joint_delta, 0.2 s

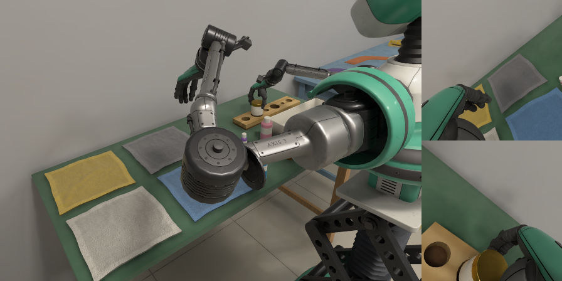R joints 63 28 -53 60 40 -58 27, 690 -220 78, 0 0 -100, 100 0 0, 49, tips 15 14 124, 24 79 125, 7 78 125, -10 43 56, -22 42 51. L joints 84 84 -55 129 78 -83 44, 427 289 331, 0 0 -100, -100 0 0, 96, tips 15 12 123, 21 -106 124, 4 -106 125, -13 -107 122, -28 -104 102. Torso joints 284. Base. Camera -214 737 694, 68 -51 -53, -62 -79 -4

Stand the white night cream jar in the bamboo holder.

R495496499491497511499485t501521497i499489499m500490498r500499500l501499501 L500501500500500500500500 B500500500
